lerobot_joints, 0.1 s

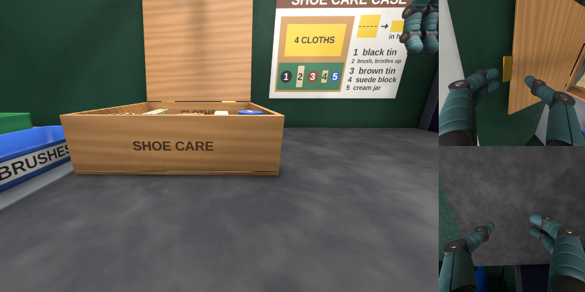R joints 137 96 -83 117 114 -98 53, 431 -293 190, 0 0 -100, 100 -2 0, 59, tips 0 -39 145, 12 38 147, -12 38 147. L joints 145 41 -67 56 -115 83 -134, 742 64 422, 79 0 -62, -62 -1 -79, 43, tips 0 31 146, 12 -30 147, -12 -30 147. Torso joints 328. Base. Head 0 17. Camera 182 0 124, 96 0 -29, 0 -100 0
{"right_j1.pos": 137.5, "right_j2.pos": 95.7, "right_j3.pos": -83.0, "right_j4.pos": 116.9, "right_j5.pos": 114.4, "right_j6.pos": -98.4, "right_j7.pos": 53.4, "right_grip.pos": 47, "right_thumb_x.pos": 0.0, "right_thumb_y.pos": -38.6, "right_thumb_z.pos": 145.4, "right_index_x.pos": 11.5, "right_index_y.pos": 37.5, "right_index_z.pos": 146.7, "right_middle_x.pos": -11.5, "right_middle_y.pos": 37.6, "right_middle_z.pos": 146.8, "left_j1.pos": 144.9, "left_j2.pos": 40.9, "left_j3.pos": -66.6, "left_j4.pos": 56.3, "left_j5.pos": -115.4, "left_j6.pos": 83.3, "left_j7.pos": -134.0, "left_grip.pos": 34, "left_thumb_x.pos": 0.0, "left_thumb_y.pos": 30.8, "left_thumb_z.pos": 145.6, "left_index_x.pos": 11.5, "left_index_y.pos": -29.8, "left_index_z.pos": 146.6, "left_middle_x.pos": -11.5, "left_middle_y.pos": -29.8, "left_middle_z.pos": 146.6, "t1.pos": 327.7, "forward.pos": 0.0, "left.pos": 0.0, "turn_left.pos": 0.0, "pan.pos": 0.0, "tilt.pos": 17.1}

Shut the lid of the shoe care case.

{"right_j1.pos": 137.5, "right_j2.pos": 95.7, "right_j3.pos": -83.0, "right_j4.pos": 116.9, "right_j5.pos": 114.4, "right_j6.pos": -98.4, "right_j7.pos": 53.4, "right_grip.pos": 47, "right_thumb_x.pos": 0.0, "right_thumb_y.pos": -38.8, "right_thumb_z.pos": 145.4, "right_index_x.pos": 11.5, "right_index_y.pos": 38.2, "right_index_z.pos": 146.8, "right_middle_x.pos": -11.5, "right_middle_y.pos": 38.2, "right_middle_z.pos": 146.8, "left_j1.pos": 144.8, "left_j2.pos": 38.4, "left_j3.pos": -67.0, "left_j4.pos": 50.7, "left_j5.pos": -115.3, "left_j6.pos": 81.4, "left_j7.pos": -136.6, "left_grip.pos": 35, "left_thumb_x.pos": 0.0, "left_thumb_y.pos": 30.4, "left_thumb_z.pos": 145.5, "left_index_x.pos": 11.5, "left_index_y.pos": -29.4, "left_index_z.pos": 146.5, "left_middle_x.pos": -11.5, "left_middle_y.pos": -29.4, "left_middle_z.pos": 146.5, "t1.pos": 327.7, "forward.pos": -0.1, "left.pos": 0.0, "turn_left.pos": 0.0, "pan.pos": 0.1, "tilt.pos": 17.0}
